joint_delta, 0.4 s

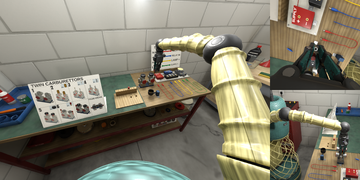R joints 117 14 41 52 137 77 92, 992 -168 173, 1 0 -100, -94 -33 -1, 14. Torso joints 595. Camera 136 5 591, 77 4 -63, 6 -100 0

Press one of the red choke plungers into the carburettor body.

R498500500500500498500493
